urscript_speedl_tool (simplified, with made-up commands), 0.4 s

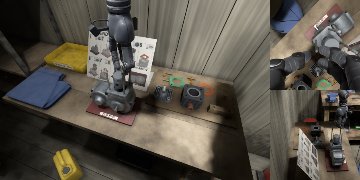R -41 289 379, 0 100 0, -41 0 91, 14, tips 0 -19 176, 15 18 178, -15 17 178. Base. Camera 606, 0 73 68, 100 0 0

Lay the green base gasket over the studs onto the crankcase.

speedl(in_tool([-0.004, 0.004, -0.008, 0.00, 0.00, 0.00]), a=5)
rq_move(231)
set_thumb([0.000, 0.000, 0.000])
set_index([0.000, 0.000, 0.000])
set_middle([0.000, 0.000, 0.000])
set_base([0.000, 0.000, 0.000])
